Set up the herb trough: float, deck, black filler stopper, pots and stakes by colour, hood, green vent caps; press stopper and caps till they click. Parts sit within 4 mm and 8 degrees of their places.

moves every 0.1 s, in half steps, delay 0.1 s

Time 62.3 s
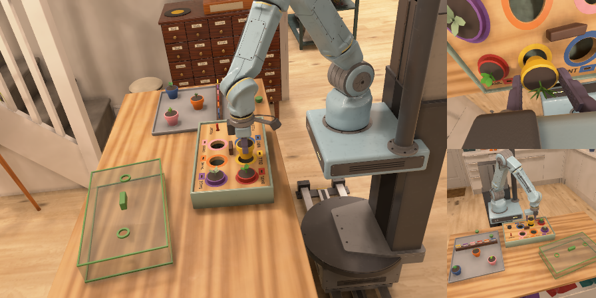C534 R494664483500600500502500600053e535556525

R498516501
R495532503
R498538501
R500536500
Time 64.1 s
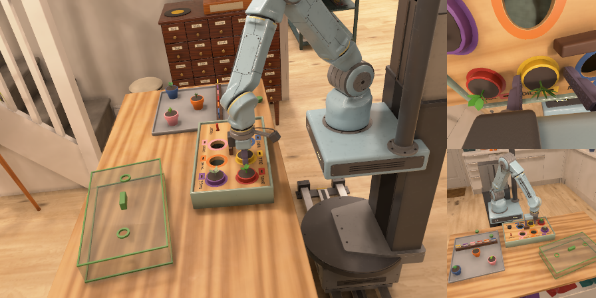C534 R493674484500600500502500600063e530561521

R498438499
R495416509
R491408524500500500505
R479432554
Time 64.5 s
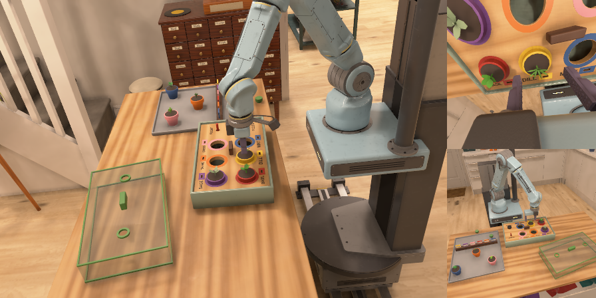C534 R493659485500600500502500600063e539554528

R466466584
R457496600
R461510601
R461516601
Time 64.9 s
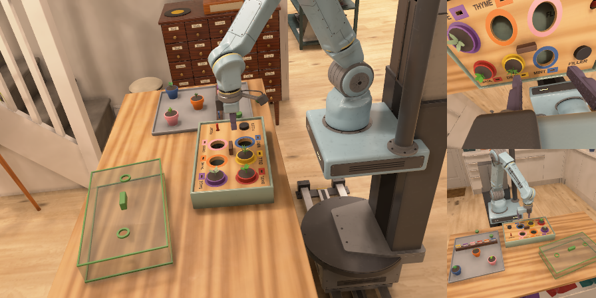C534 R485652503500600500502500600068e540552537

R458516602
R458516602
R459516600
R458516604
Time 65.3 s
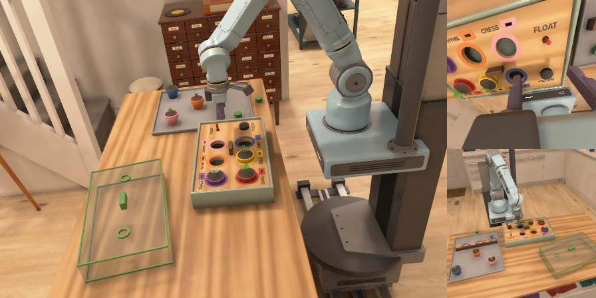C534 R477656525500600500502500600068e536554546

R458516604
R459516600
R461516601e474522551
R460516603e473526555
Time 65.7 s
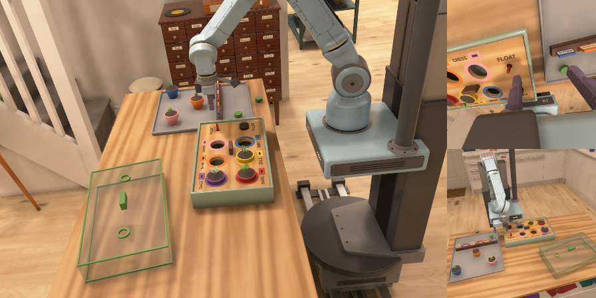C534 R468659545500600500502500600068e531557553

R458516602e472528552
R458516602e472530550
R460516605e472534552
R461516601
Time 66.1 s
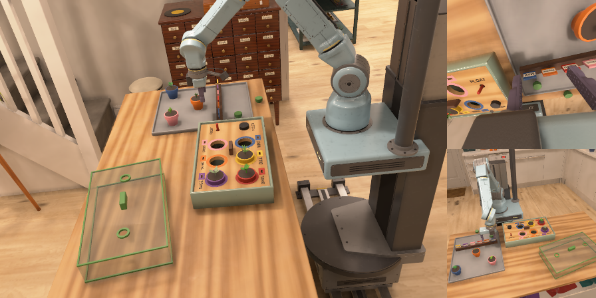C534 R458663571500600500502500600068e523565568

R461516595
R470516572
R480516551
R491510524
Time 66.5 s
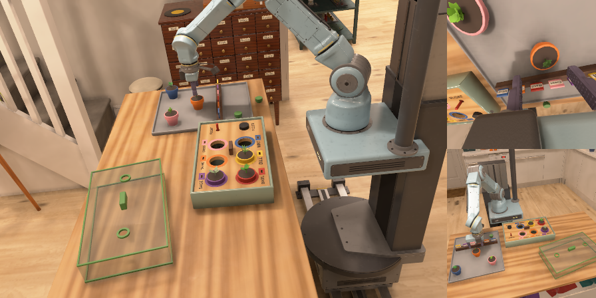C534 R451666589501600500502500600068e518573576

hold
R501500498
hold
hold
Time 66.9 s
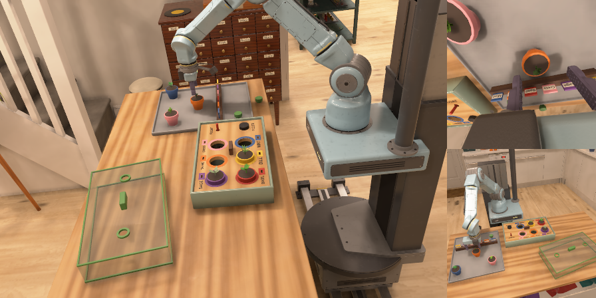C534 R450667591500600500502500600068e517573577

hold
R502520499
R505540497
R505542497
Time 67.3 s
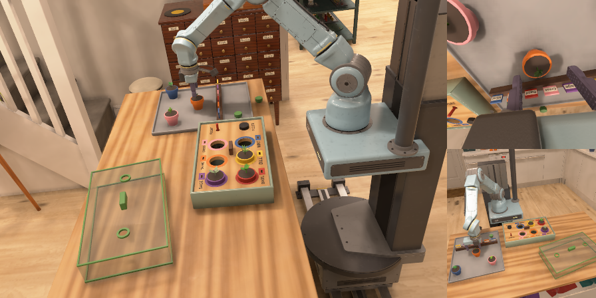C534 R451671591500600500502500600068e516575577

R503534497
R502526501
R501520504
R501510504
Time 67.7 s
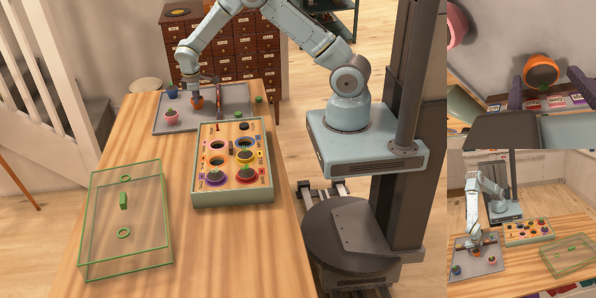C534 R451678591500600500502500600068e514577578

R500504500
hold
R500500500502500501483
hold
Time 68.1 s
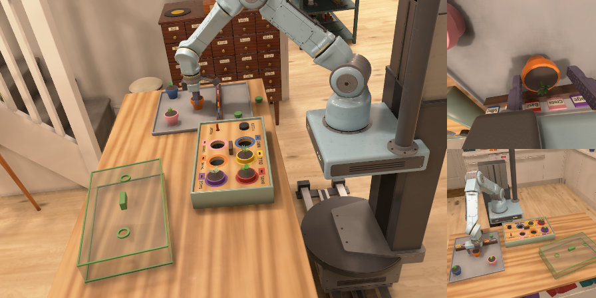C534 R451678591500600501502499600067e514577578

hold
hold
R500500500500500500496
hold
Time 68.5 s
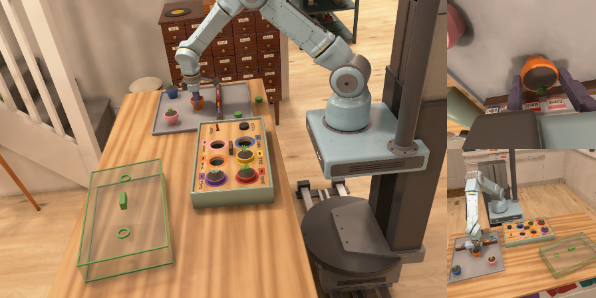C534 R451678591500600501502499600053e514577578

hold
hold
R500474500
R499444496
R504426478
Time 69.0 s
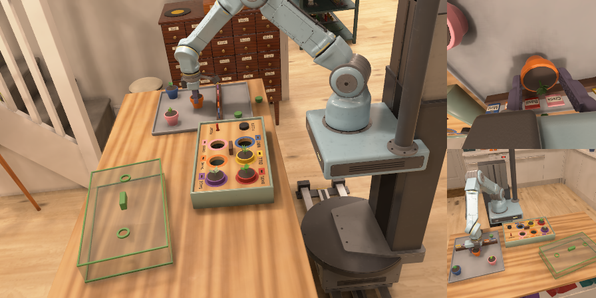C534 R451674591500600501502499600053e515576578

R508426454
R514448427
R518474407
R520490399
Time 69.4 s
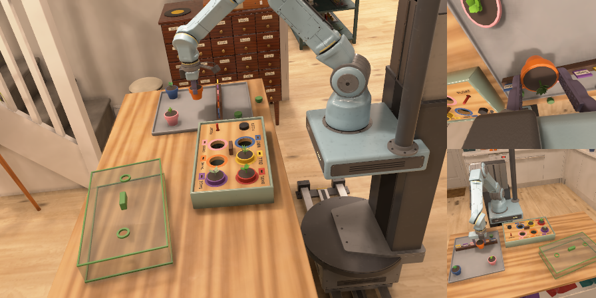C534 R454661576500600501502499600053e522566568

R521492398
R519492395
R519492395
R519492397e512486460
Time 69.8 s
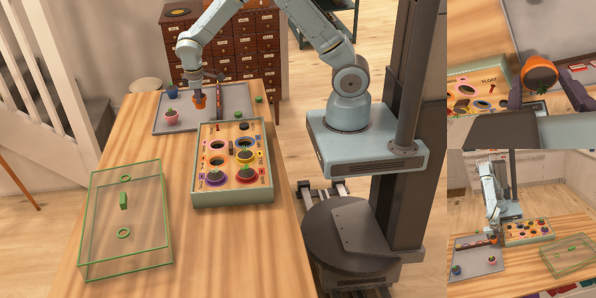C534 R458659556500600501502499600053e524562559

R520492399
R521490398498500499500
R521490398
R520492399
